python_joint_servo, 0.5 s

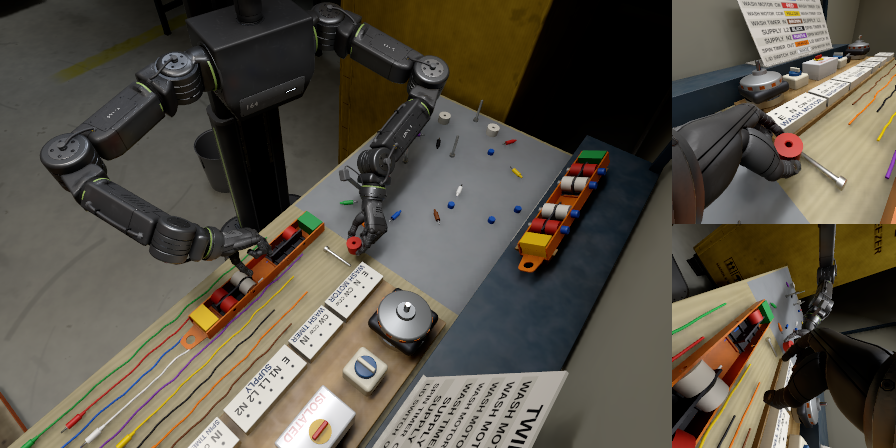R joints 80 71 -83 95 133 -61 -103, 513 -267 971, 41 25 -88, -27 95 14, 31, tips 13 10 105, 13 69 106, 5 37 62, -8 33 55, -18 32 50. L joints 78 30 -96 99 38 -37 97, 563 -46 908, 1 -58 -81, -99 13 -10, 18, tips 12 -18 104, 13 -60 105, 5 -36 55, -8 -34 49, -18 -34 44. Torso joints 692. Base. Camera 1012 -421 1748, -50 35 -79, 57 82 1
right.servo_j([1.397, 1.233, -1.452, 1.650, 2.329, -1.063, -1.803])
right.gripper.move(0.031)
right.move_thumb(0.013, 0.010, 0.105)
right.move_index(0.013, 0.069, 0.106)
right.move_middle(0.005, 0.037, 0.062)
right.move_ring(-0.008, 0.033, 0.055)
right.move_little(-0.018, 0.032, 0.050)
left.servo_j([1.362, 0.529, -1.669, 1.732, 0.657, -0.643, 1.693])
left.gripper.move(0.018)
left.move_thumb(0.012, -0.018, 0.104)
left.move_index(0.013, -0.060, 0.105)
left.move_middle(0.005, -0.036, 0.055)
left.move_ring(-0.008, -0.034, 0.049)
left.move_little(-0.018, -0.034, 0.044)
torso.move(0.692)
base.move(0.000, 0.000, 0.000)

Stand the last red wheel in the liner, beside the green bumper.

right.servo_j([1.398, 1.233, -1.452, 1.650, 2.329, -1.063, -1.802])
right.move_thumb(0.013, 0.009, 0.105)
left.servo_j([1.558, 0.424, -1.785, 1.804, 0.707, -0.789, 1.435])
left.gripper.move(0.003)
left.move_thumb(0.014, -0.036, 0.100)
left.move_index(0.015, -0.041, 0.100)
left.move_middle(0.005, -0.037, 0.054)
left.move_ring(-0.008, -0.034, 0.048)
left.move_little(-0.017, -0.034, 0.044)
